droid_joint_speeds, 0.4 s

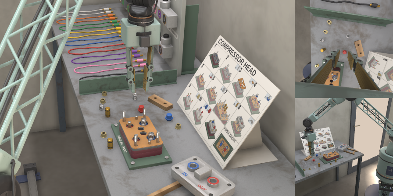R joints 77 48 81 0 52 -36, 229 -875 108, -1 2 -100, -65 -76 -1, 37. Torso joints 99. Base. Camera -591 392 930, 45 -74 -50, -84 -54 3

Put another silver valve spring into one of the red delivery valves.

[-0.08, 0.25, -0.43, 0.00, 0.18, 0.08, 0.79, 0.000, 0.000, 0.000, 0.000]
